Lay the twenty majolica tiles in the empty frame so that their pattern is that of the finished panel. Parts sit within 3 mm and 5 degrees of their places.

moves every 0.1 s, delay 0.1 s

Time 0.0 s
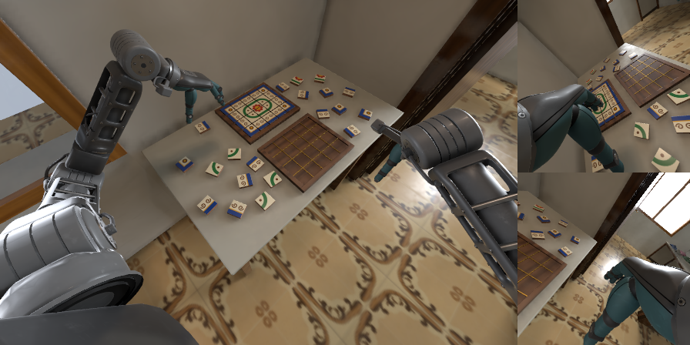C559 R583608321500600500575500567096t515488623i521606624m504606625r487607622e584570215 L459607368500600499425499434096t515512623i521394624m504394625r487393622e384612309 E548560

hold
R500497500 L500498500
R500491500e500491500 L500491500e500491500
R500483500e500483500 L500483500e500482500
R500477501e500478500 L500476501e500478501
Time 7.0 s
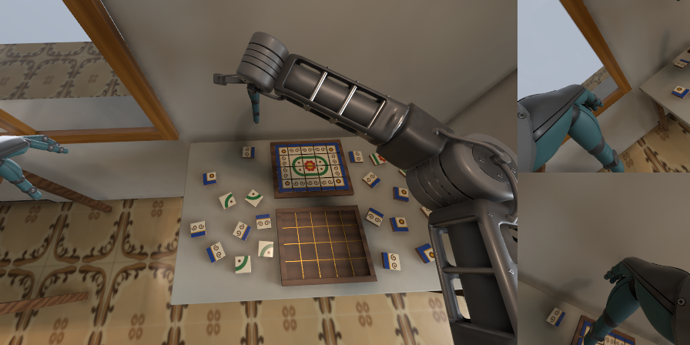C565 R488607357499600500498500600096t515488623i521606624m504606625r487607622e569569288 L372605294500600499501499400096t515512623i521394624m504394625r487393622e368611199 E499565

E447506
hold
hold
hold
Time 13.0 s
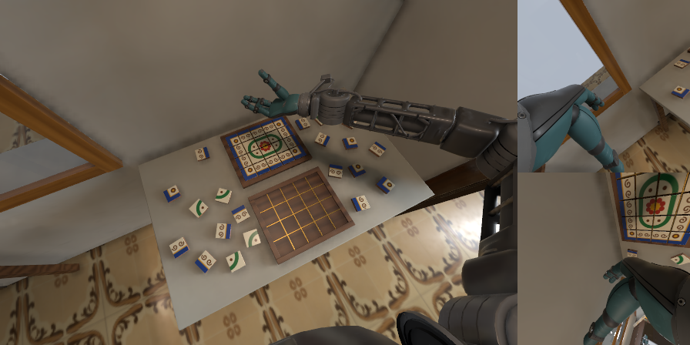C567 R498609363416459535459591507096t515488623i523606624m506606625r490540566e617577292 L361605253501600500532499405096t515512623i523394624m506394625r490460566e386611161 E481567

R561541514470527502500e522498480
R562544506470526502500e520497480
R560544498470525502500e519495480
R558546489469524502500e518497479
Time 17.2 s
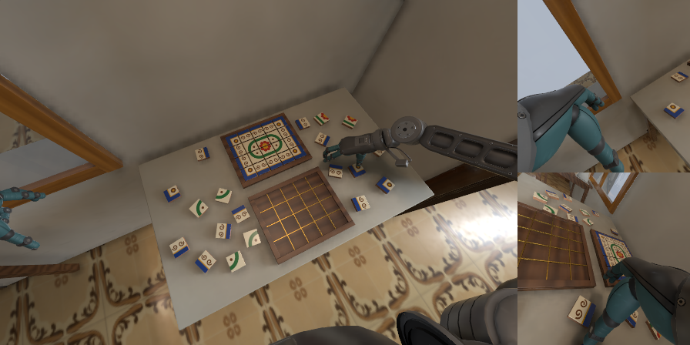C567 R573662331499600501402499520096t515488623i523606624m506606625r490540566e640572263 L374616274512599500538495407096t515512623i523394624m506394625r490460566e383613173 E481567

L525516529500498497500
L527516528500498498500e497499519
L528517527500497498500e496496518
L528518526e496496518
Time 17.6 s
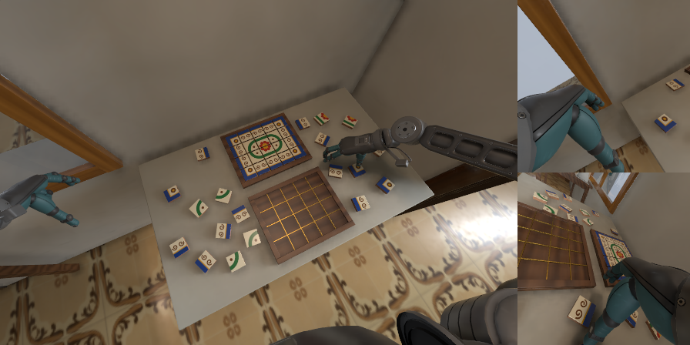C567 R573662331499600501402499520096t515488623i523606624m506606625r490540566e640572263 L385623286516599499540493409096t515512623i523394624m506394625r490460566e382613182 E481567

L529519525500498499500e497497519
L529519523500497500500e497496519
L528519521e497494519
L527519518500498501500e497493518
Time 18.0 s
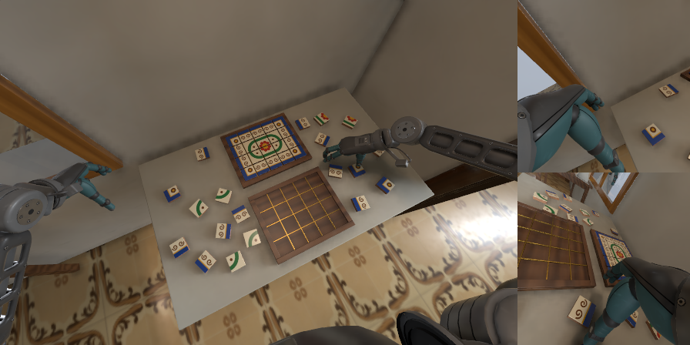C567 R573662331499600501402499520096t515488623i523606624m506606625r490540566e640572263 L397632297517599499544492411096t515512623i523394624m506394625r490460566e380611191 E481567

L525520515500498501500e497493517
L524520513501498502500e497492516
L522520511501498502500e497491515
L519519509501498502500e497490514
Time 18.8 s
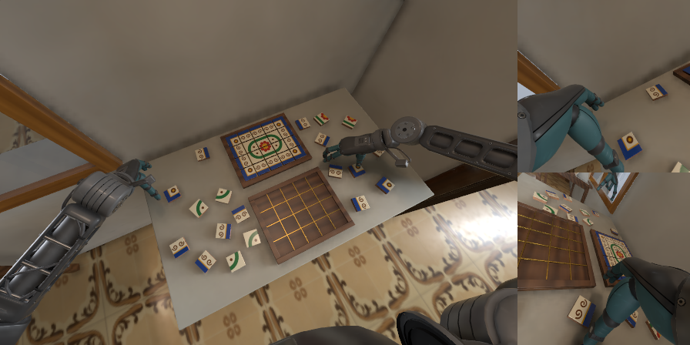C567 R573662331499600501402499520096t515488623i523606624m506606625r490540566e640572263 L415649307510599501550496413096t515512623i523394624m506394625r490460566e378604204 E481567

L507516501501499502500e498491509
L504515500501499502500e498492507
L502514498501499503500e498492506
L502513498501499503500e498492506
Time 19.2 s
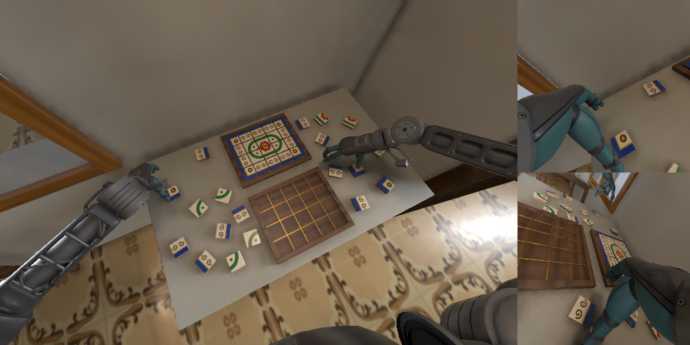C567 R573662331499600501402499520096t515488623i523606624m506606625r490540566e640572263 L418656307506600503551500414096t515512623i523394624m506394625r490460566e377600208 E481567

L501511499e499493506
L500509499500499501500e499494504
L499507498500499502500e499495503
L500506498e499497502
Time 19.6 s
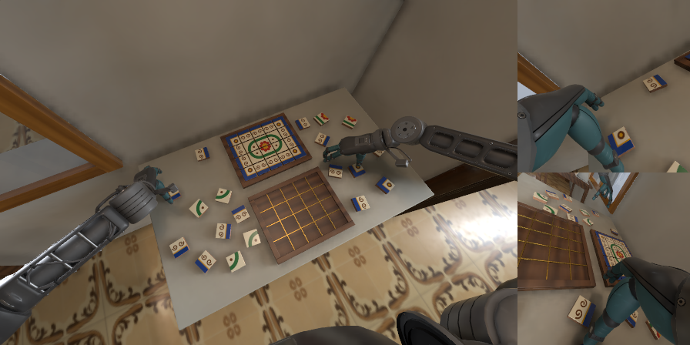C567 R573662331499600501402499520096t515488623i523606624m506606625r490540566e640572263 L418661307502600504552502415096t515512623i523394624m506394625r490460566e376597211 E481567

L500504499e499498501
Le499498501
hold
L500500500
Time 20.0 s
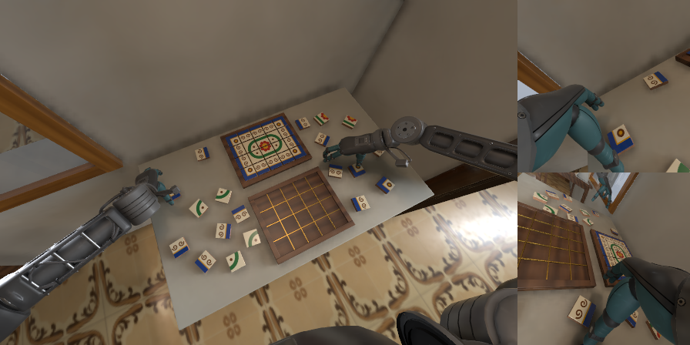C567 R573662331499600501402499520096t515488623i523606624m506606625r490540566e640572263 L418663306501600504553503415096t515512623i523394624m506394625r490460566e376595212 E481567

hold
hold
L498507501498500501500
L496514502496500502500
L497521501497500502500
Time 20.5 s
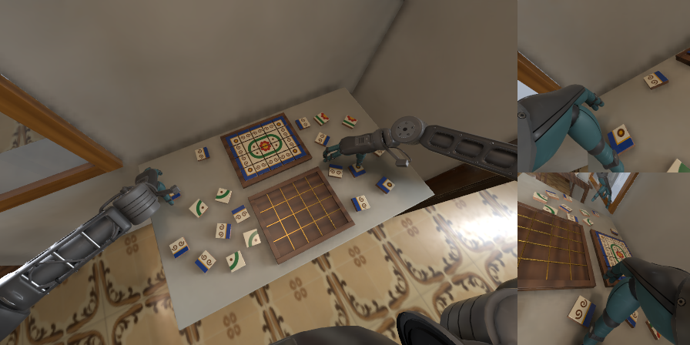C567 R573662331499600501402499520096t515488623i523606624m506606625r490540566e640572263 L418664306501600503553502415096t515512623i523394624m506394625r490460566e376596212 E481567

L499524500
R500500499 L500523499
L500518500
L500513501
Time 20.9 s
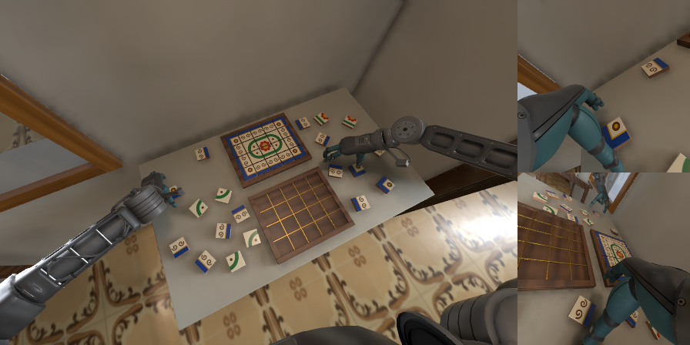C567 R573662331499600501402499520096t515488623i523606624m506606625r490540566e640572263 L417673306499600500553501415096t515512623i523394624m506394625r490460566e378599214 E481567

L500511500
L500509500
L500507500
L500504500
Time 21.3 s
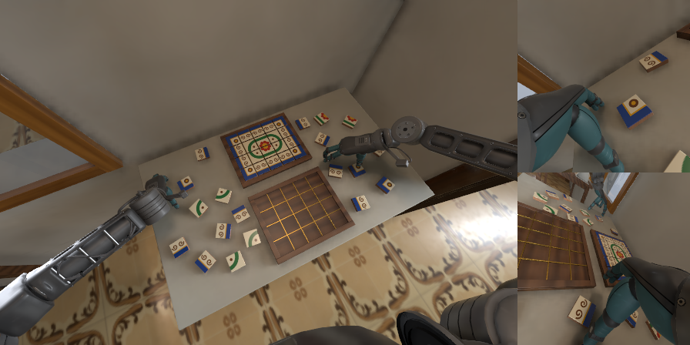C567 R573662331499600501402499520096t515488623i523606624m506606625r490540566e640572263 L417679307499600500553501415096t515512623i523394624m506394625r490460566e380602214 E481567

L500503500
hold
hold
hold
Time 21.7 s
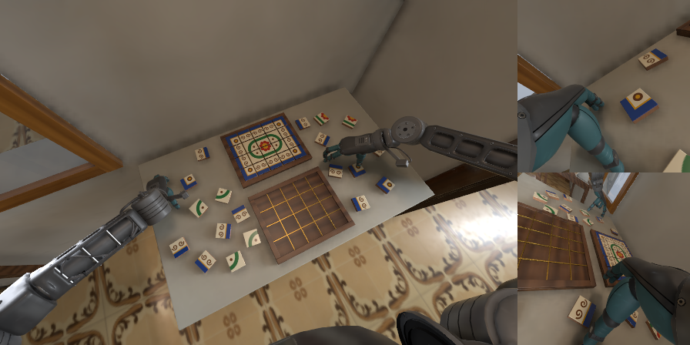C567 R573662331499600501402499520096t515488623i523606624m506606625r490540566e640572263 L417680307499600500553501415096t515512623i523394624m506394625r490460566e380602214 E481567

R500507497 L500495500t500489501i500515501m500512500
R500514495500500501500 L502490499
R500521496 L507484497t500486501i501513500m500512500e497492501
R500524499 L514480496t500488500i501510500m500512500
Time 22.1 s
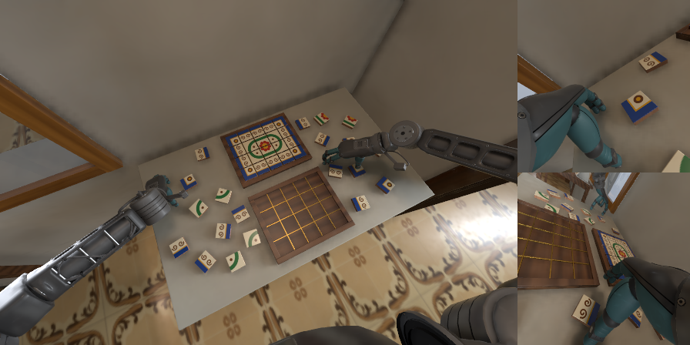C567 R573666330498600501402498520096t515488623i523606624m506606625r490540566e640572263 L418677306499600500553501415080t515502624i523409625m506405625r490460566e380602214 E481567

R500522500 L525480494500501500500t500489500i500505500m500511500
R500518500 L536484490t500495500i500505500m500505500
R501514500 L546492486500501500500t500499500i500501500
R501510500 L552498485500501500500t500495500i500504500m500502500r500499499e514513517
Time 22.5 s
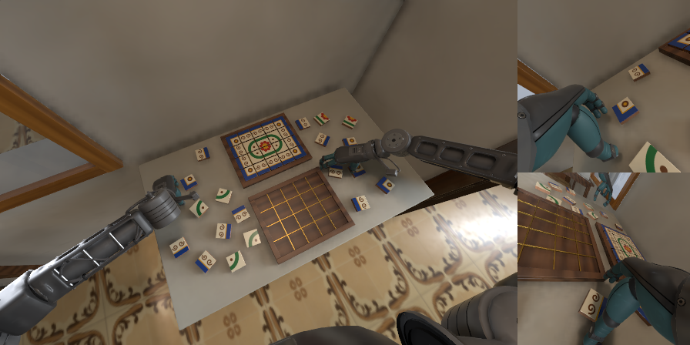C567 R573675330498600501402498520096t515488623i523606624m506606625r490540566e638575267 L430669303499600500552501414061t515491624i524416625m506415625r490460566e380601216 E481567

R500508500 L554500484500502500500t500498500i500501500m500502500r500499500e518515520
R500508500 L553500484t500496500i500502500m500503500e521517521
R500508499i500499500 L552501483499501500500t500501500i500499500m500501500r500500501e525519522
R499508498499500498500 L551501484499501500500e528519522
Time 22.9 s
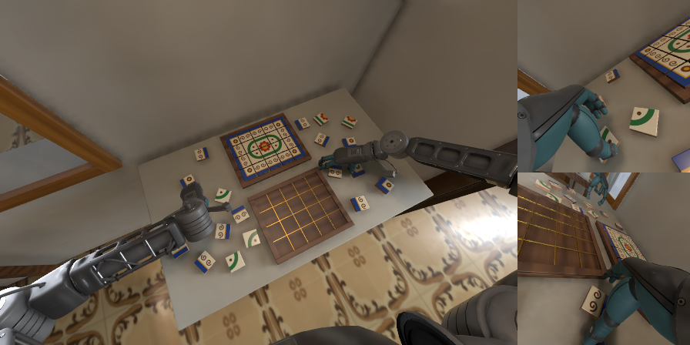C567 R573677330497600501402496520096t515488623i524608624m506606625r490540566e637576268 L453669296499600501550501413055t515488624i524418625m506417625r490459566e387607224 E481567

R499508498 L549501485500502500500m500499500e530518520
Ri499497501 L544502486e529516517
Ri499496502 L536505487
Ri498495502 L528506490499501500500
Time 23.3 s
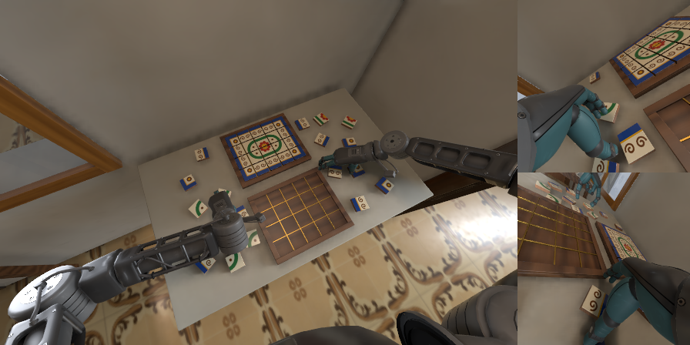C567 R573677330496600501402496520096t515488623i525608623m506606625r490540566e637576268 L474670289499600501548501412057t515489624i524417625m506417625r490459566e400615232 E481567

L519508493
L511508496
Ri498495501 L504505498
hold
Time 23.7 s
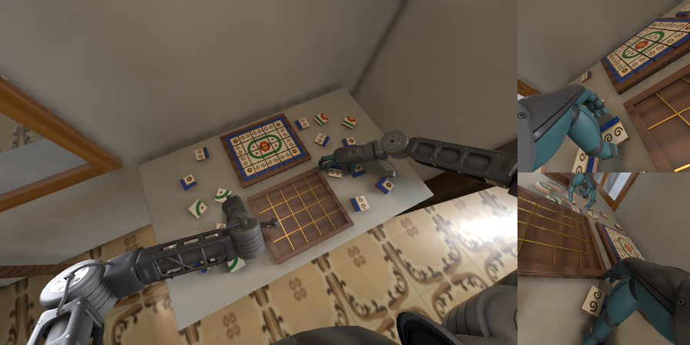C567 R573677330496600501402496520096t515488623i524607624m506606625r490540566e637576268 L482674287498600500548501412057t515489624i524417625m506416625r490459566e408620235 E481567

L498500499
Ri498493502
Ri498491503
Ri498489504
Ri498488503 L498500499
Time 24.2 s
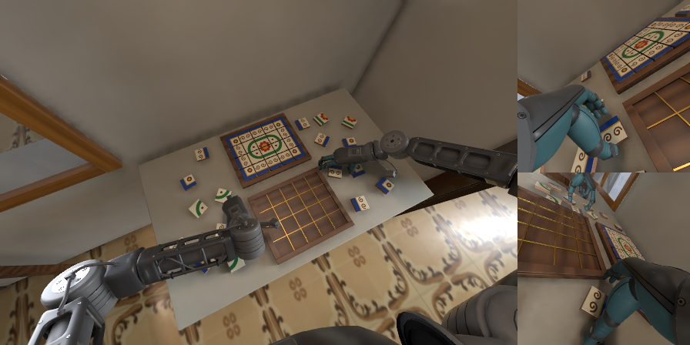C567 R573677330495600501402495520096t515488623i524607624m506606625r490540566e637576268 L482674287499600500547501412057t515489624i524417625m506416625r490459566e408620235 E481567

L497500499
Ri498489503
Ri497489503
Ri497488503
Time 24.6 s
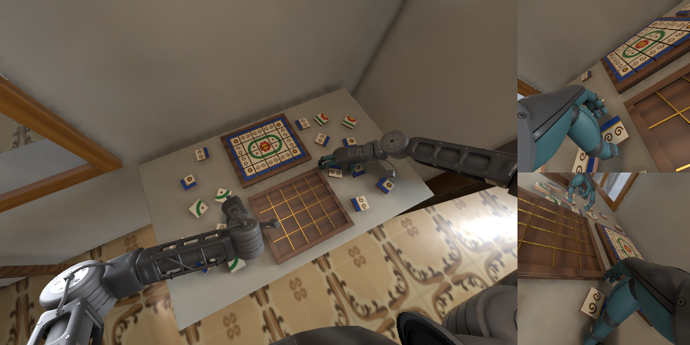C567 R572677330495600501402495520096t515488623i524604624m506606625r490540566e637576268 L482674287499600500547501412057t515489624i524417625m506416625r490459566e407620235 E481567

Ri497487503
R501507498t500511501i499483502m500488500
R502504498i500486501
R503500498t500514501m500488500
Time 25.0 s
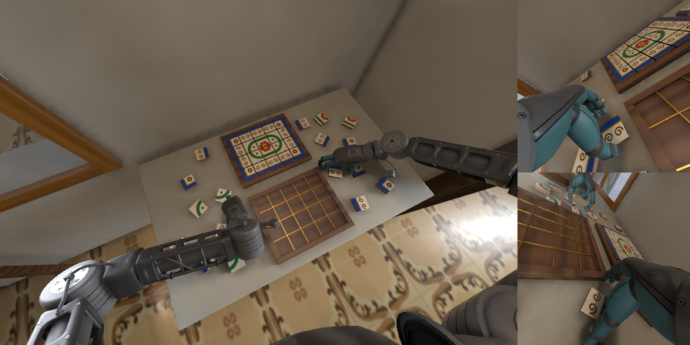C567 R572677330495600501402495520096t515490624i523603625m506604625r490540566e637576268 L482674287499600500547501412057t515489624i524417625m506416625r490459566e408620235 E481567

R505495497499500495500t500512500i500486501m500488500
R505494497499500495500t500508500i500495501m500493500
R502497499500500496500t500505500i500499500m500498500r500500499
R500501500500500497500t500508500i500497500m500497500r500500497
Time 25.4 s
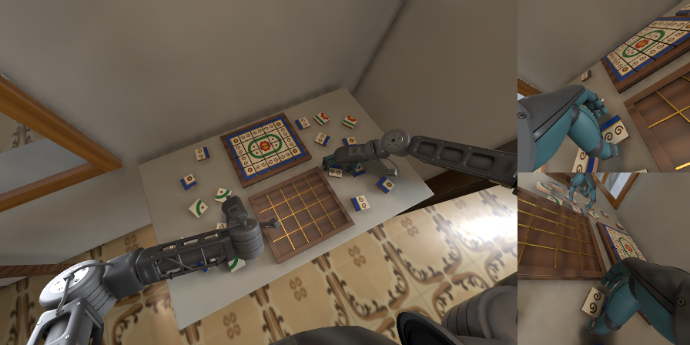C567 R573675329499600500402499520067t515506624i523589626m506587625r490540566e638575267 L482673286499600500547501412057t515489624i524417625m506416625r490459566e407620235 E481567

Rt500503500i500493499m500496500r501500500
Rt500503500i500501500m500497500r501500500
Rt500499500i500498500m501498500r500500501
Rt500503500
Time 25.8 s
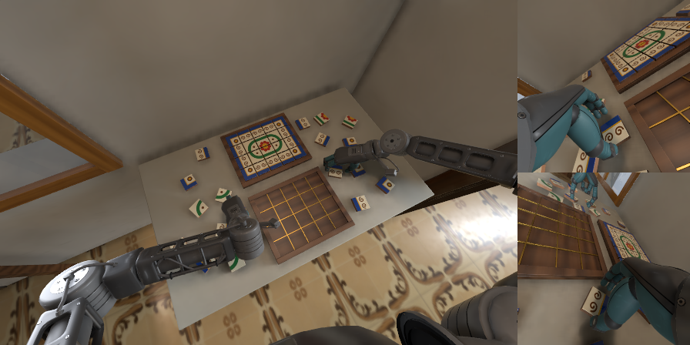C567 R574675329502600500402502520060t515511624i523588626m506584625r491540565e638575267 L482673287498600500547501412057t515489624i524417625m506416625r490459566e408620235 E481567

R500500500500500501500t500499500m500499500
R499500501500500503500t500501500i500501500m500499500
R499502502500500503500t500498500i500498500
R500506501
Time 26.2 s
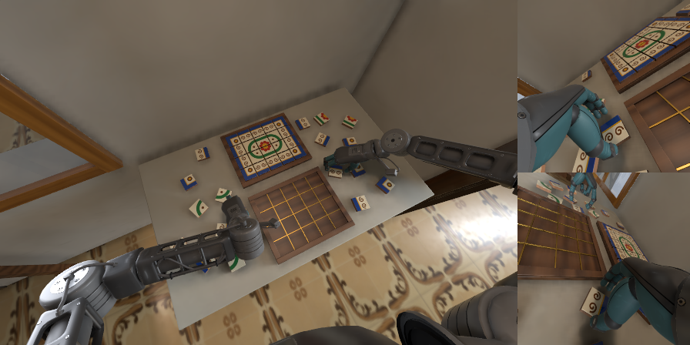C567 R573675330499600500402499520058t515512624i523586626m506583625r490540566e638575267 L482673287498600500547501412057t515489624i524417625m506416625r490459566e408620235 E481567

R500509499
R500508499
R500506500
R500504501
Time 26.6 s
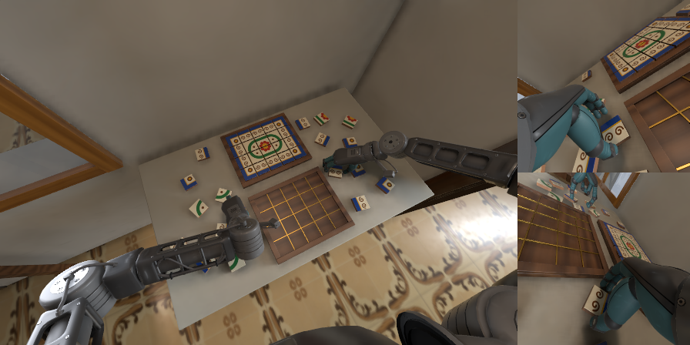C567 R573678330499600500402499520057t515511624i523583626m507583625r490540566e637576268 L482673287498600500547501412057t515489624i524417625m506416625r490459566e408620235 E481567

R500503500
hold
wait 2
Rt500505500i500496500m500495500
hold
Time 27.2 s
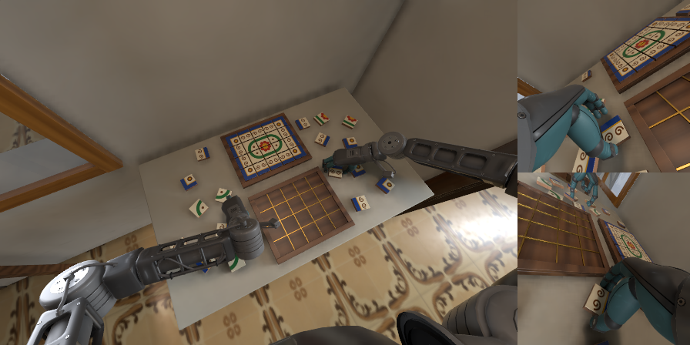C567 R573679330499600500402499520057t515511624i523583626m507583625r490540566e637577269 L482673287498600500547501412057t515489624i524417625m506416625r490459566e408620235 E481567

Ri500496500m500495500
Rt500504500i500495500m500495500
Rt500504500i500495500m500499500
Ri500499499m500498499
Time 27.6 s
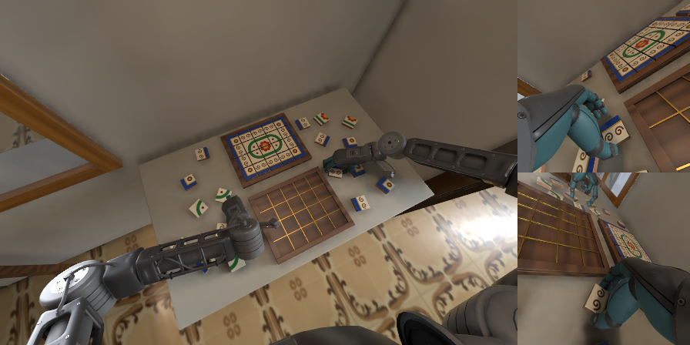C567 R573679330499600500402499520048t515515625i523578626m506577626r490540566e637577269 L482674287498600500547501412057t515489624i524417625m506416625r490459566e408620235 E481567

Rt500507499i500499499m500497499r500500497
hold
R500498500t501508499i500496500m500496499r500500497
R500496500m500495499r500500497
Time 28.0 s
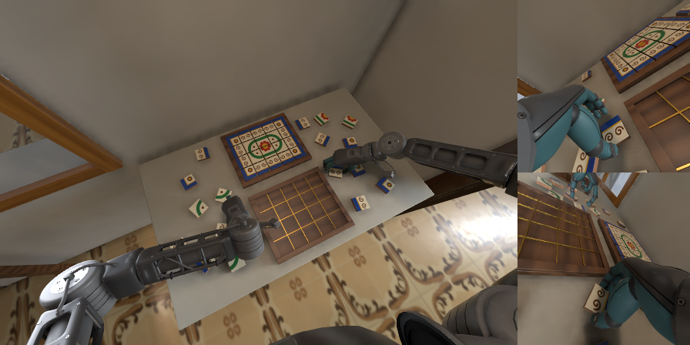C567 R573679330499600500402499520047t515516624i523578625m507577625r490540563e637577269 L482674287498600500547501412057t515489624i524417625m506416625r490459566e408620235 E481567

R499492500
R498488499500499500500t500507499r500500497
R495484498501497500500
R490480496501494499500
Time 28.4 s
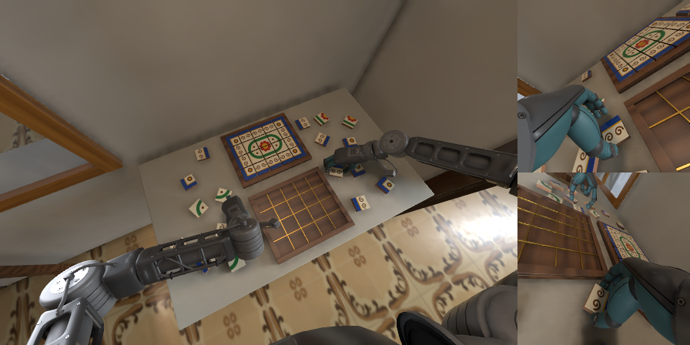C567 R573676329499600500402499519046t515516624i524577625m507577625r490540560e637576268 L482674287498600500547501412057t515489624i524417625m506416625r490459566e408620235 E481567

R483481493501491498500r500501498
R477487490501489498500
R473493488501486498500
R470497486501484498500
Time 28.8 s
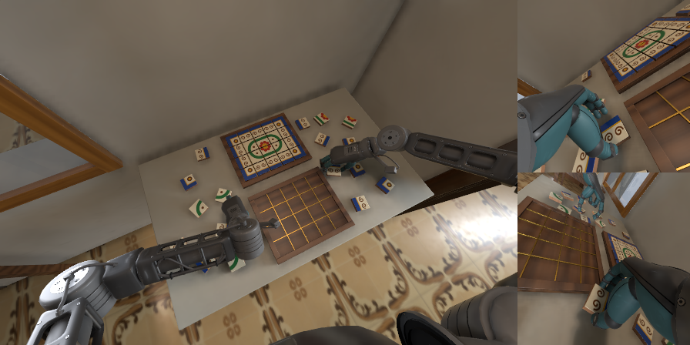C567 R566669327501600502400501507046t515516624i524577625m507577625r490541558e638574267 L482674287498600500547501412057t515489624i524417625m506416625r490459566e408620235 E481567

R468499485501484497500e489502518
R467499485502483497500
R469499487503483498500
R472501486502485498500
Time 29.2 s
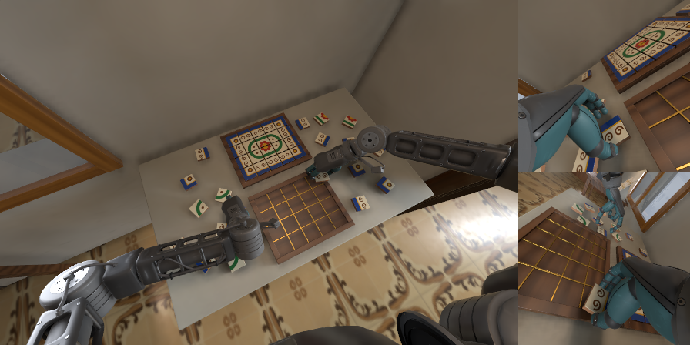C567 R553668320505600505402505482046t515516624i524577625m507577625r490541557e633576274 L482674287498600500547501412057t515489624i524417625m506416625r490459566e408620235 E481567

R475501487502487498500
R478502490502489499500
R484504493501492499500
R490506495500494499500
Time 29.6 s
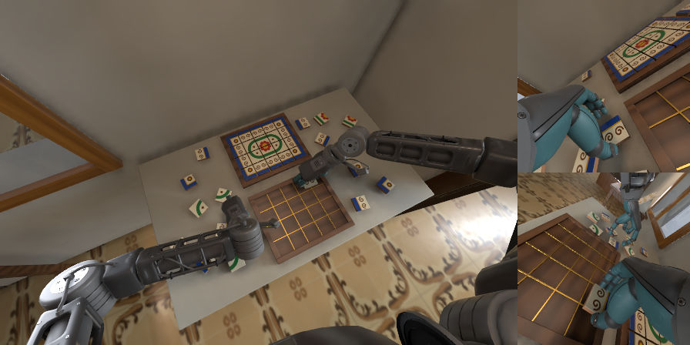C567 R542669315506599509408509463046t515516624i524577625m507577625r490541557e628578281 L482673287498600500547501412057t515489624i524417625m506416625r490459566e408620235 E481567

R494505497500497500500
hold
hold
hold
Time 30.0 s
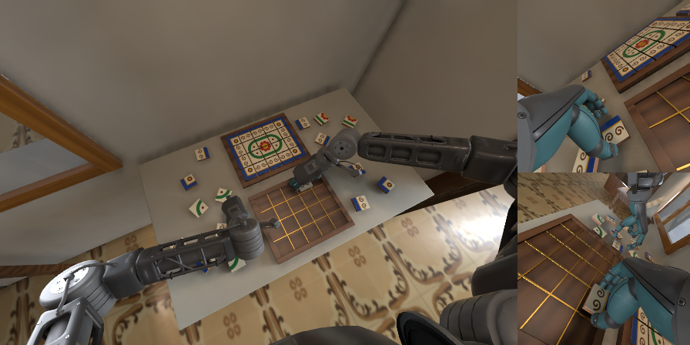C567 R539670314506599510410509458046t515516624i524577625m507577625r490541557e626579283 L482673287498600500547501412057t515489624i524417625m506416625r490459566e408620235 E481567

R500507500500499499500 L499504501
R500513500 L498508502
R500511500 L499510501
R500506500 L500510500
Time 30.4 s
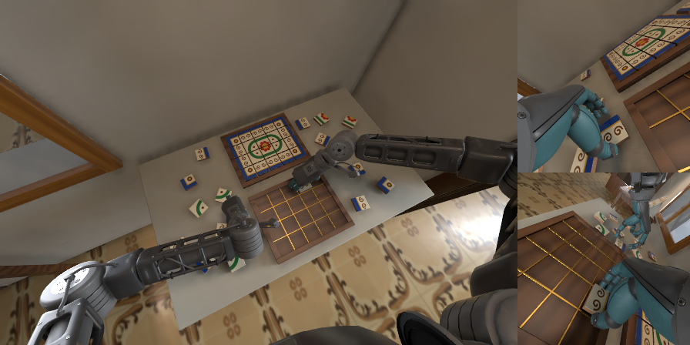C567 R539674314507599510410510457046t515516624i524577625m507577625r490541557e625581284 L481676287498600500547501412057t515489624i524417625m506416625r490459566e408620234 E481567

R500503499 L500509500
R499501498 L500507500
R498501500496500498500 L499505500e501499502
R499501502493501497500 L500503500
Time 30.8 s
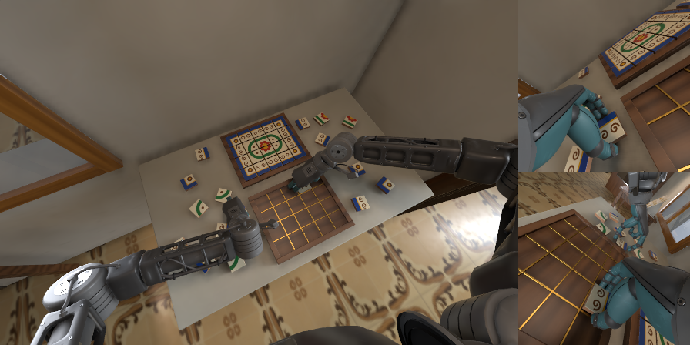C567 R538675313507599509410510457046t515516624i524577625m507577625r490541557e624581284 L481679287499600500548501412057t515489624i524417625m506416625r490459566e408621234 E481567

hold
R500500500499500499500
hold
hold
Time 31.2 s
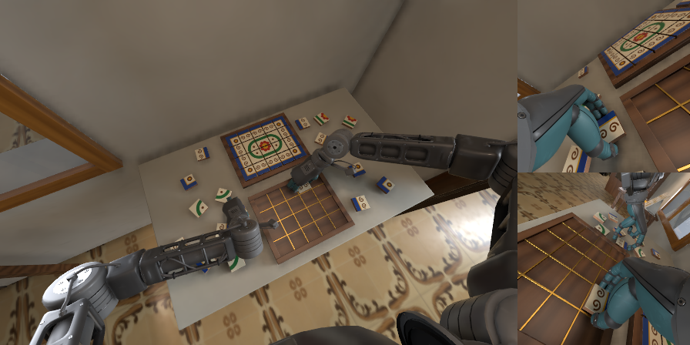C567 R538675314510599504410510457046t515516624i524577625m507577625r490541557e622582286 L481680287498600500547501412057t515489624i524417625m506416625r490459566e408621234 E481567

hold
hold
L501501500
L501501501
L501500501
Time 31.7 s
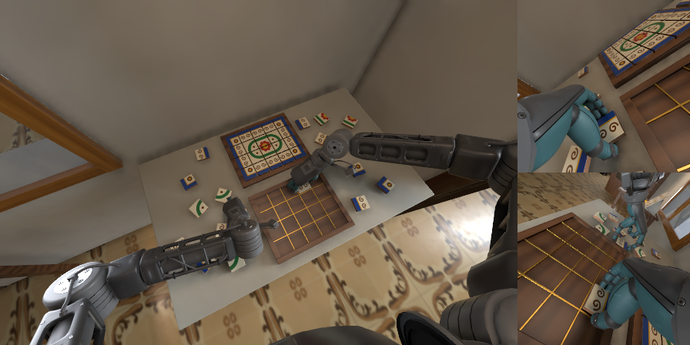C567 R538675314510599504410510457046t515516624i524577625m507577625r490541557e622582286 L481680287498600500548501412057t515489624i524417625m506416625r490459566e408621234 E481567

hold
hold
Rt501506500i500498500m500497500r500501500 Lt500495500i500505500m500505500
Rt500502500i500499500m500499500
Rt500499500i500501500m500501500r500499500 Lt500495500i500505500m500505500
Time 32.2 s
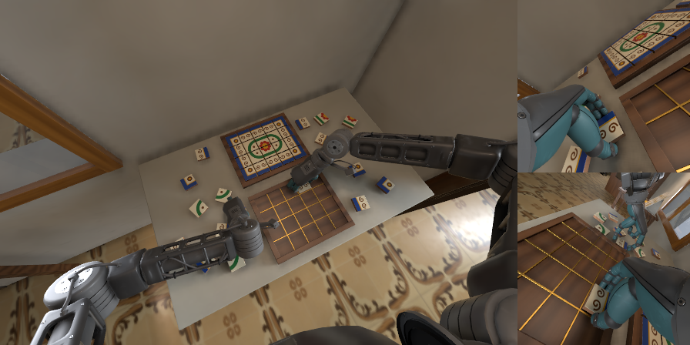C567 R538675314510599504410510457047t515516624i524577626m507577626r490542557e622582286 L481680287498600500548501412053t515487625i524420625m506419625r490459566e408621234 E481567

Rt500497500i500503500m500503500r500499500 Lt500496500i500505500m500505500
Rt500495500i500505500m500505500 Lt500500499i500501500m500501500
Ri500505500m500505500r500499504 Lt500496499i500502499m500502499r500500499
Rr500499506 Lt500492499i500502499m500502499r500500497
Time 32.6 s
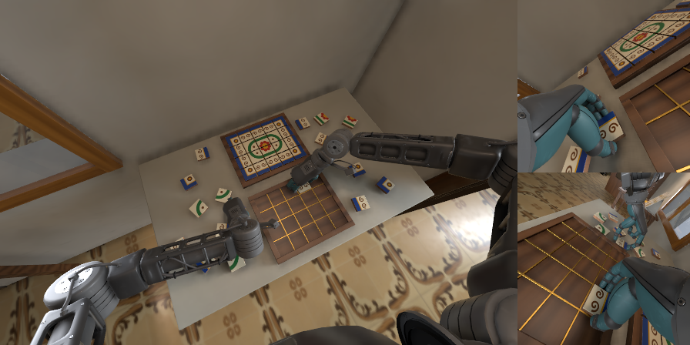C567 R538675314510599504410510457055t515512625i524581626m507581626r490541557e622582286 L481680287498600500547501412048t515486624i524423626m506423626r490459566e408621234 E481567

Rt500499500r500499506
Rr500500504 Li499504500m500503500r500500497
R500496500r500500503 L500498500r500500497
R501491500 L500495500t501494500m500504499
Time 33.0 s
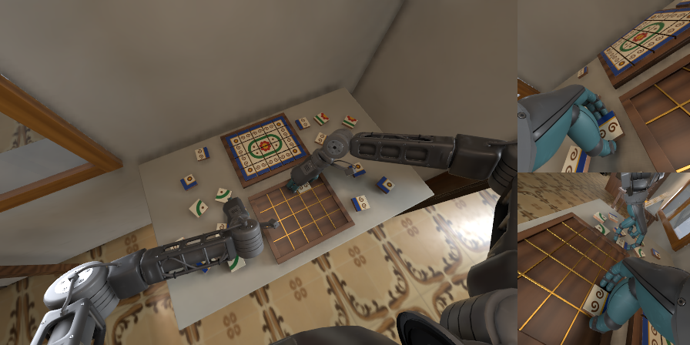C567 R538675314510599504410510457058t515510625i524583626m507583626r490540564e622582286 L481680287498600500547501412046t515484624i524423625m506422625r490459563e408621234 E481567

R508487498500501501500 L501491500r500500497
R517485495499502501500 L503488501501500500500
R529488491499502501500 L508485503t501492499r500499497
R539493489499503502500 L514483505501501500500
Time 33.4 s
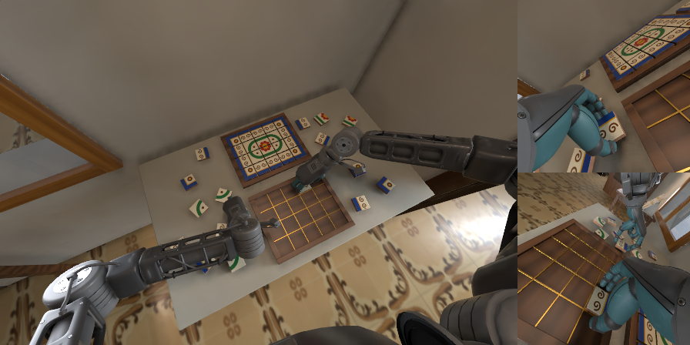C567 R543669312509600503409509459059t515510625i524583625m507583626r490540566e626580283 L482676288499600501547501412046t515485625i523423625m506423625r490459559e408621235 E481567

R547497486499504503500 L521484509502501500500
R551500485499505503500 L528487512503502500500e522498517
R553501484499505503500 L534492515504502500500e528499519
R552501485499505503500 L537497517504502500500e532501517
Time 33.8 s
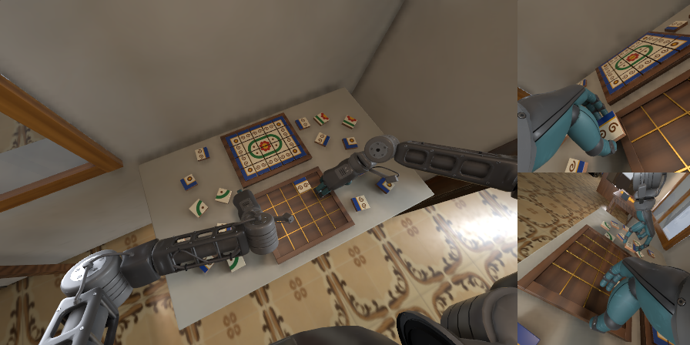C567 R564669306505600502407505465059t515510625i524583625m507583626r490540566e638574267 L492669292499600504545504411046t515484624i523423625m506423625r490458558e415620240 E481567

R549501485499505503500 L537500516504502499500e532502514
R545503486499504502500 L534501515504503499500
R537506489499503502500 L527502513504502500500t499493500i500504500r500499499
R529507492500503502500 L522502510503502500500
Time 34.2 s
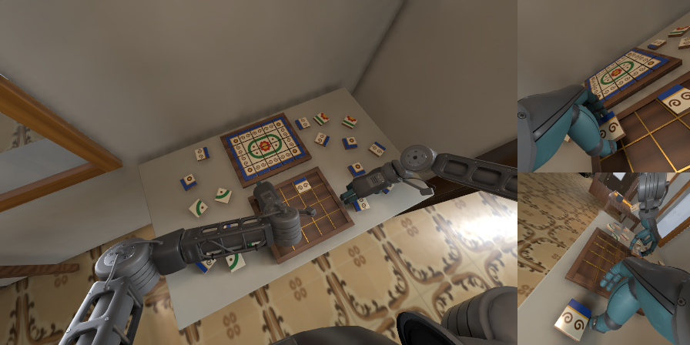C567 R584669300500600500404500471059t515510625i524583625m507583626r490540566e644568252 L508669299499599510542509410046t515484624i523423625m506423625r490458558e429621247 E481567

R519509494500502501500 L516503507
R511510496 L510504504501501500500
R504506499 L504503503
hold
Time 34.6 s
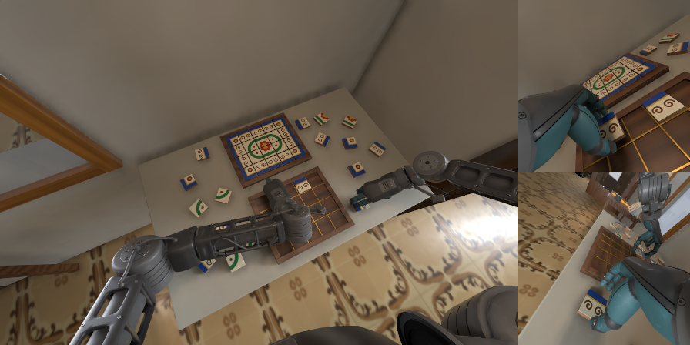C567 R592673297499600500404499473059t515510625i524583625m507583626r490540566e645566248 L514671302499599512541512409046t514485625i524423626m506423625r490457557e436621248 E481567

R500500500 L500499500t501492499m500502500
hold
R500501500 L500501500500500499500
R499504500500501500500 L500507500501499497500
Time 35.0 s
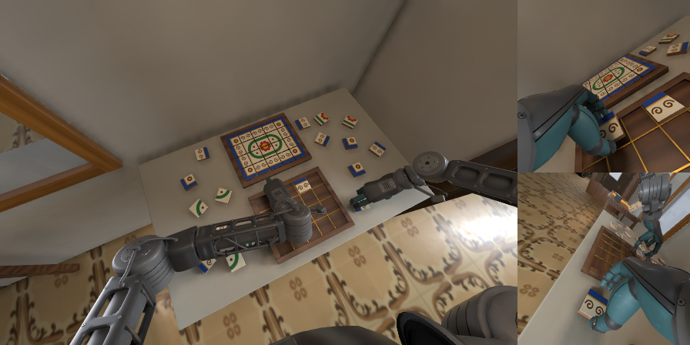C567 R592673297499600500404499473059t515510625i524583625m507583626r490540566e645566248 L514671302500599513541512409046t514484625i524423626m506423625r490457557e436621248 E481567

R499508500 L499512500501498496500
R499510500 L499511499e498501498
R499510501 L499506500
R500508501 L500502500
